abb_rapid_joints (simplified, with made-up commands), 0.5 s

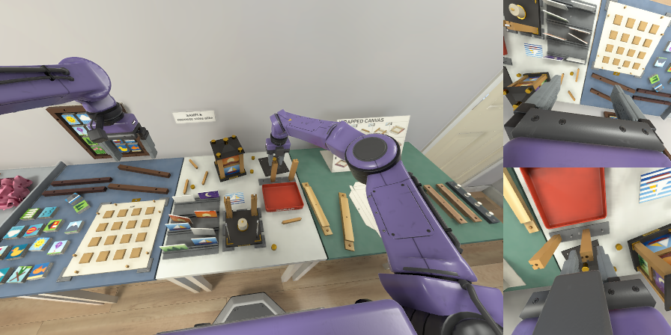R joints 102 15 51 50 99 85 2, 654 -179 147, 0 0 -100, 1 100 0, 37. L joints 153 25 16 86 -4 -88 39, 541 300 351, 0 0 -100, 0 100 0, 94. Torso joints 787. Base. Camera 129 -9 701, 67 -8 -74, -11 -99 0
T_ROB_R: MoveAbsJ [102.3,14.7,50.7,50.3,99.1,85.5,1.6], v10, fine, tool0;
T_ROB_R: g_MoveTo 36.8;
T_ROB_L: MoveAbsJ [152.8,24.8,16.1,85.5,-4.3,-88.4,39.1], v10, fine, tool0;
T_ROB_L: g_MoveTo 94.0;
Set_torso [786.6];
Set_base [0.0,0.0,0.0];

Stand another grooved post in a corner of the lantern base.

T_ROB_R: MoveAbsJ [101.3,14.5,50.8,49.8,99.0,84.5,1.9], v20, fine, tool0;
T_ROB_R: g_MoveTo 17.8;
